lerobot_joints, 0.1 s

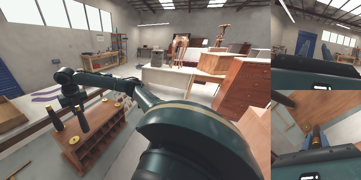R joints 80 44 -67 91 76 -103 59, 530 -254 444, 12 -4 -99, -28 -96 1, 28. L joints 75 68 -54 128 -9 -50 85, 522 260 782, 89 -9 46, -10 -100 0, 42. Torso joints 486. Base. Head -60 29. Camera 75 -79 781, 44 -76 -48, -87 -50 0
{"right_j1.pos": 80.0, "right_j2.pos": 44.2, "right_j3.pos": -66.6, "right_j4.pos": 90.9, "right_j5.pos": 75.9, "right_j6.pos": -102.9, "right_j7.pos": 58.9, "right_grip.pos": 25, "left_j1.pos": 74.9, "left_j2.pos": 67.9, "left_j3.pos": -54.0, "left_j4.pos": 128.0, "left_j5.pos": -9.1, "left_j6.pos": -49.8, "left_j7.pos": 84.7, "left_grip.pos": 38, "t1.pos": 485.8, "forward.pos": 0.0, "left.pos": 0.0, "turn_left.pos": 0.0, "pan.pos": -60.0, "tilt.pos": 28.6}

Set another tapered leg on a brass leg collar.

{"right_j1.pos": 81.2, "right_j2.pos": 40.3, "right_j3.pos": -66.9, "right_j4.pos": 87.6, "right_j5.pos": 75.3, "right_j6.pos": -103.3, "right_j7.pos": 58.0, "right_grip.pos": 0, "left_j1.pos": 74.9, "left_j2.pos": 67.9, "left_j3.pos": -54.0, "left_j4.pos": 128.0, "left_j5.pos": -9.1, "left_j6.pos": -49.8, "left_j7.pos": 84.7, "left_grip.pos": 38, "t1.pos": 485.8, "forward.pos": 0.0, "left.pos": 0.1, "turn_left.pos": 0.0, "pan.pos": -59.8, "tilt.pos": 28.6}
